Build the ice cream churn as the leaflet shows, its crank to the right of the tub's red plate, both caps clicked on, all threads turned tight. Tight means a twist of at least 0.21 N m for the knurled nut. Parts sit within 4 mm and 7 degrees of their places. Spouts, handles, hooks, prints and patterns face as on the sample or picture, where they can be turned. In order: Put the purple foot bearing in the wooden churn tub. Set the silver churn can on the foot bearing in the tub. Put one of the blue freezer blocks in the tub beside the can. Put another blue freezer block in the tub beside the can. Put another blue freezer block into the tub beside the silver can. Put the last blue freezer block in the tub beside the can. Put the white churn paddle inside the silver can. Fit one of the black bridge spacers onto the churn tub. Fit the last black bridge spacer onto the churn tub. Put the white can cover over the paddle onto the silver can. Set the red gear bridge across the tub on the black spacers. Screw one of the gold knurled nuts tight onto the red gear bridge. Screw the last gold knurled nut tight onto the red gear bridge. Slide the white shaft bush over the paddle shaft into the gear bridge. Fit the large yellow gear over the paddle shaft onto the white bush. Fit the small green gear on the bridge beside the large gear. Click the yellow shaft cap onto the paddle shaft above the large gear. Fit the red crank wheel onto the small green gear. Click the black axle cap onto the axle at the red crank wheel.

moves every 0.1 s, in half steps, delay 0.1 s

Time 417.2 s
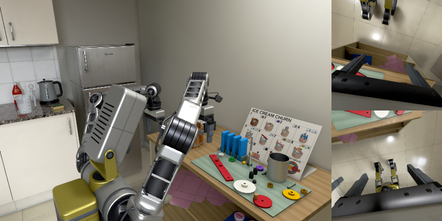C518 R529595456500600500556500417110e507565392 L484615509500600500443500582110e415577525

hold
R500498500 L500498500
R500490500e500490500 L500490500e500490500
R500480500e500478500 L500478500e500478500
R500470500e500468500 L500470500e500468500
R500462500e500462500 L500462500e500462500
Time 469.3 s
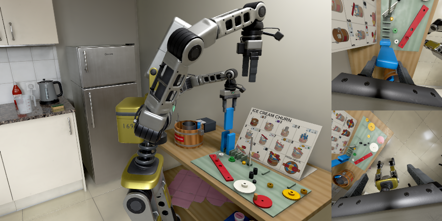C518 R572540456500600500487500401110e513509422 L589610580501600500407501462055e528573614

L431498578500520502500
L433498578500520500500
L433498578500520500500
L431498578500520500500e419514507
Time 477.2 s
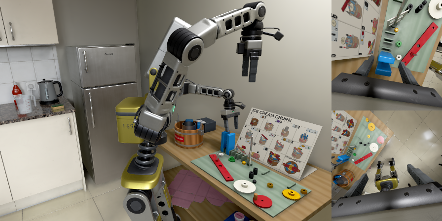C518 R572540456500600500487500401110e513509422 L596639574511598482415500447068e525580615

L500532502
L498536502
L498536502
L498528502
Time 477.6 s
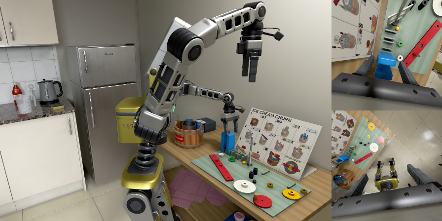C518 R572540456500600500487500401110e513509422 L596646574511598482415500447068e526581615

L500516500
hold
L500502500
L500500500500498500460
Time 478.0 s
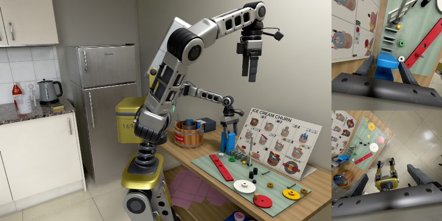C518 R572540456500600500487500401110e513509422 L596650575511598482415500447068e526582615

L500500500500498500460
L500500500500500500460
L500500500500500500490
L500500500500500500490
L500500500500500500490
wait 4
L500490500
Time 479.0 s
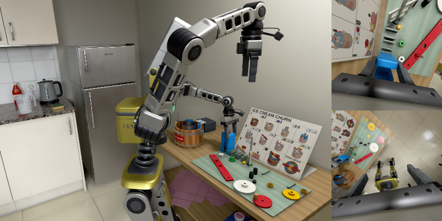C518 R572540456500600500487500401110e513509422 L596650575511598483416500446054e526582615

L500474500
L500448500
L498424500
L498408502500502500500
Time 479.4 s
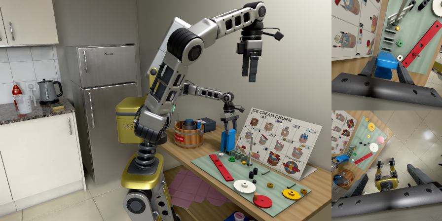C518 R572540456500600500487500401110e513509422 L596642575511598483416500446054e525581615

L496398502e496478504
L490396503500504500500e496478504
L483402509500506500500e492484503
L466416517500510500500e479488506
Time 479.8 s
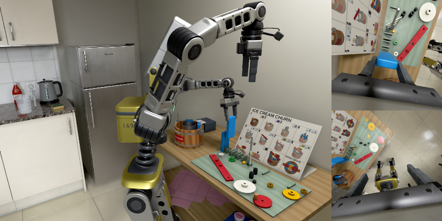C518 R572540456500600500487500401110e513509422 L594620575511598482414500448054e524577616

L450432524500516500500
L431450532500522500500
L418462541500528500500
L410468544500530500500
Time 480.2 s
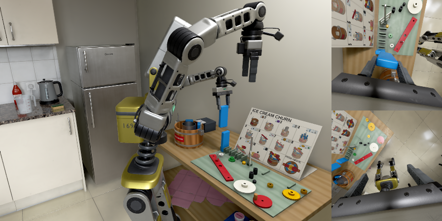C518 R572540455500600500487500401110e513509422 L581606582509598481408500460054e516574618

L408470544500530502500e421508511
L405474546500530502500e423512507
L405480546500530500500e420512501
L405492546500530500500e410506496
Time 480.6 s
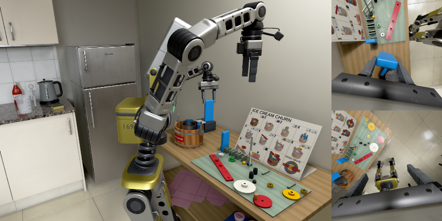C518 R572540456500600500487500401110e513510422 L561599592504598480402500483054e498576621

Re500500498 L408504544500530502500e403488485
L416522541500528502500e400472477
L426540535500524500500e406464469
L443552529500520500500e421458467
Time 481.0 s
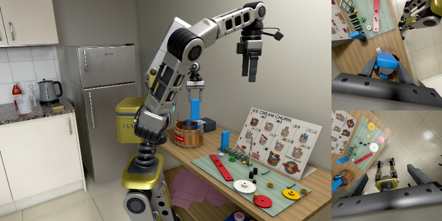C518 R572540456500600500487500401110e513509422 L541602601499598479400500504054e476573618

L460554520500514500500e448468473
L477540512500508500500e473492486
L489526505
L496512502
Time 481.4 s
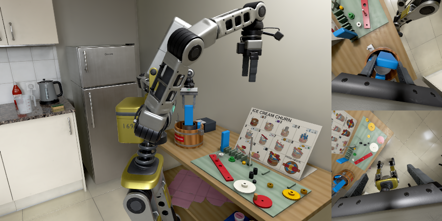C518 R572540456500600500487500401110e513509422 L533613605498598479401500514054e464568612

hold
hold
L502504500
L502510502
L502522502
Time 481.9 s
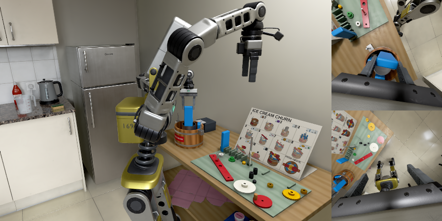C518 R572540456500600500487500401110e513509422 L533614605498598479401500513054e463568612

L500536502
L500548500502500502500
L500554500
L500550500
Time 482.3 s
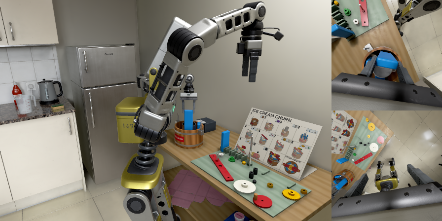C518 R572540456500600500487500401110e513509422 L533622606497598479401500513054e463568612

L500540500e502508502
L500528500
L500518500
L500510500
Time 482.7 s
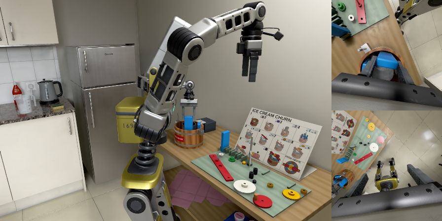C518 R572540456500600500487500401110e513509421 L533631606497598480401499513054e464569612

L500506500
hold
hold
hold
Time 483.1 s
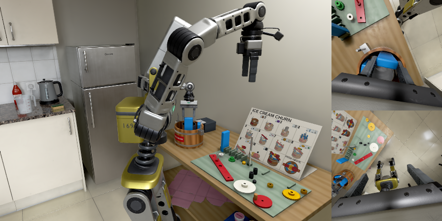C518 R572540456500600500487500401110e513509421 L533633606497598480401499513054e464569612

L500506500
L500516500
L500528500
L500538500
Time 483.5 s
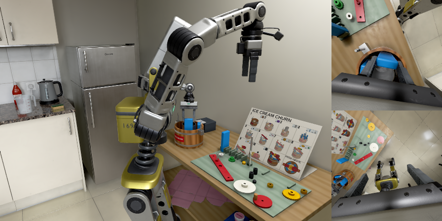C518 R572540456500600500487500401110e513509421 L533636606497598480401499513054e464569612

L500544500
L500544500e508510505
L498538500
L500528500
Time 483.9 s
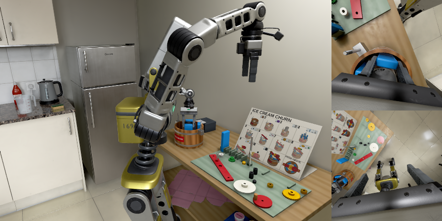C518 R572540456500600500487500401110e513509422 L533646606497598480401499513054e466570614

L500516500
L500506500
hold
L500500500
hold
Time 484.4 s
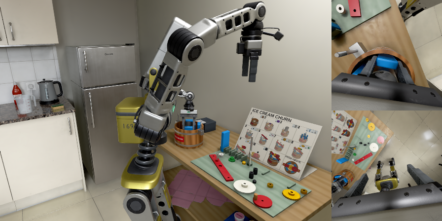C518 R572540456500600500487500401110e513509422 L534649606497598480401499513054e467570614

hold
L500502500500500500510
L500502500500500500507
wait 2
L500492500
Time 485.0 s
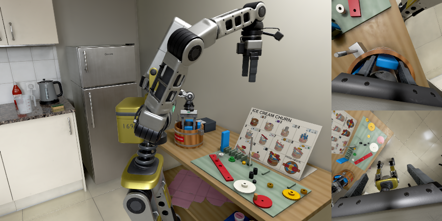C518 R572540456500600500487500401110e513509422 L534649606497598480401499513061e468570614

L500482500
L502464498
L506442497500498498500
L519428492502492498500e496500498
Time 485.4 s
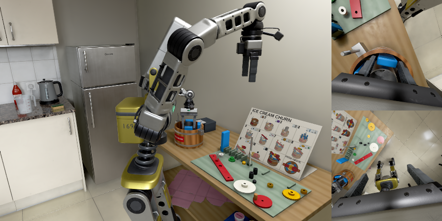C518 R572540456500600500487500401110e513509422 L534645606497598480401499513061e467570614

L537426485504486500500e517502508
Re500498500 L560440479506480501500e544502520
L579462471508474501500e568508528
L593482468508468501508
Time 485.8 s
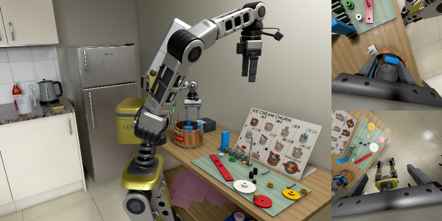C518 R572540456500600500487500401110e513510422 L542630602499598483400500503061e470570615

L598498465510466501500
L600510463510466501500
L600518465510464501500
L596522465510464503500
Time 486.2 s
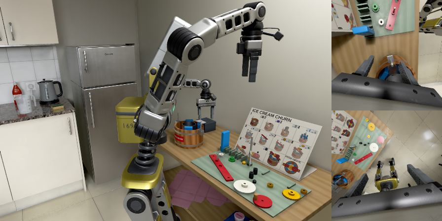C518 R572540456500600500487500401110e513509421 L563628595502600490402499478069e493572620

L594528464510466503500
L583532469508470503500
L566532476506476501500
L546528484506484501500
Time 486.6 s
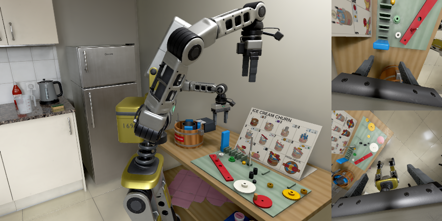C518 R572540455500600500487500401110e513509421 L583634587500600497411499454069e517578618

L523522492504490500500
L508514497
hold
hold
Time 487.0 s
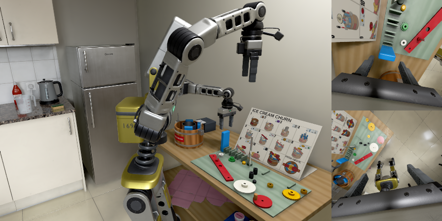C518 R572540456500600500487500401110e513509421 L590639585500600500416500447069e525580615

L500500500
hold
L500502500
L500508500
L500518502
L500528502
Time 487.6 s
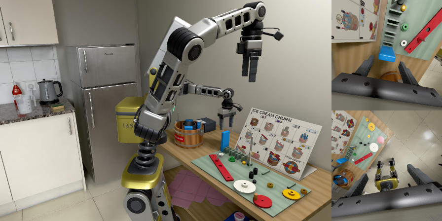C518 R572540456500600500487500401110e513509422 L590640584500600500415500447069e525580615

L498534502500498500500
L498536502
L498530500
L498522500
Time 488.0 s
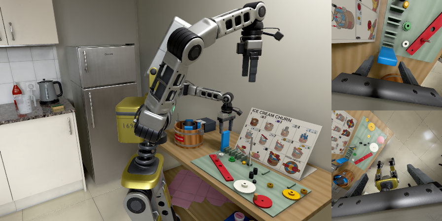C518 R572540456500600500487500401110e513509422 L590647585500600500416500446069e525582615

L500512500
hold
hold
L500500500500500500460
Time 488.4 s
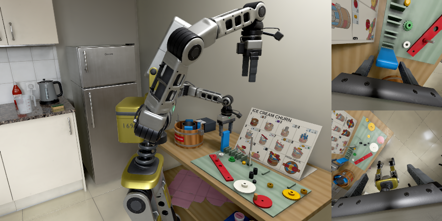C518 R572540456500600500487500401110e513509421 L589650585500600500416500446069e525582615

L500500500500500500460
L500500500500500500460
L500500500500500500490
L500500500500500500490
L500500500500500500490
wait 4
L500490500
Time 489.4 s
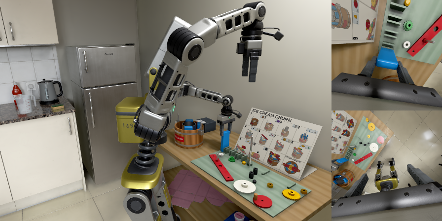C518 R572540456500600500487500401110e513509421 L589650585500600500416500446054e525582615

L500474502
L500448502500498500500
L496426502
L485412507500494500500
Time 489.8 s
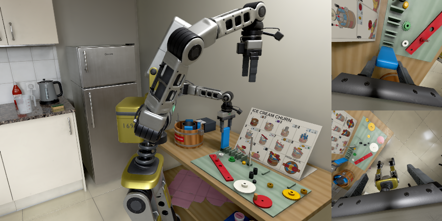C518 R572540456500600500487500401110e513509421 L589642585500600500416500445054e524581615

L472408516500490500500
L456412524500486500500
L443418531500482500500
L439422535500478500500
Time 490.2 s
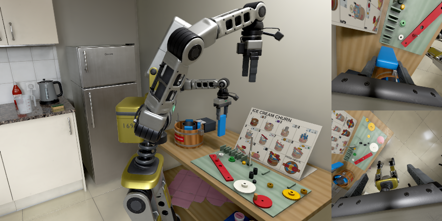C518 R572540456500600500487500401110e513509421 L582623589500600500421501438054e518577618

L436424536500476502500
L434426538500476502500e443494509
L432432540500476500500e445502507
L426446541500474500500e434502502
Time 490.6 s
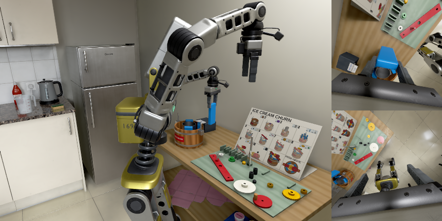C518 R572540455500600500487500401110e513509422 L567606598500600500434500425054e504574620

L420464545498472500500e418492497
L415488549498470502500e397474489
L411508550500468502500e384458475
L411520550502468500500e379448461
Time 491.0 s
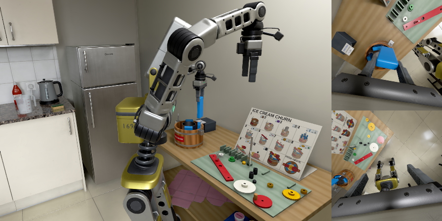C518 R572540456500600500487500401110e513509422 L549600608500600499452499412054e486572620

L411526548500470500500e390446450
L413530550500470500500e404464447
L417534549500470500500
L430536540500476500500e443512465
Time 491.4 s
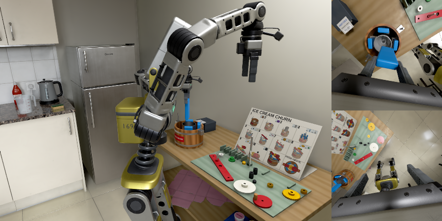C518 R572540455500600500487500401110e513509422 L530607619500600500474500403054e461562609

L447534529502482500500e462522476
L468526517502488502500
L485518509
L496508504500498500500
